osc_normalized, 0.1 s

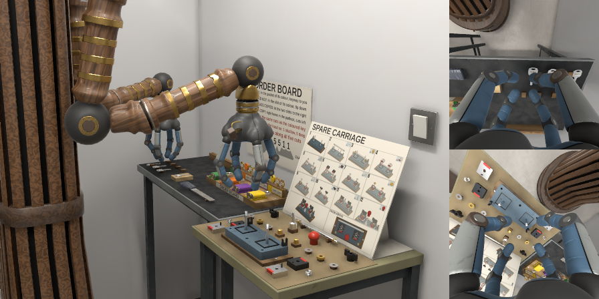R 374 -303 185, 0 0 -100, 10 100 0, 78, tips 0 -49 179, 49 0 179, 0 48 179, -48 0 179. L 447 456 76, 0 -1 -100, -72 70 -1, 38, tips 0 28 179, 29 0 179, 0 -29 179, -29 0 179. Base. Camera -354 -1538 598, 46 86 -23, 88 -47 0

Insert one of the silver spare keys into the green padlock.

[0.000, 0.000, 0.000, 0.000, 0.000, 0.000, 0.20, 0.000, 0.000, 0.000, 0.000, 0.000, 0.000, 0.000, 0.000, 0.000, 0.000, 0.000, 0.000, -0.019, 0.044, 0.000, 0.005, 0.002, -0.029, 0.61, 0.000, 0.000, 0.000, 0.000, 0.000, 0.000, 0.000, 0.000, 0.000, 0.000, 0.000, 0.000, 0.000, 0.000, 0.000]
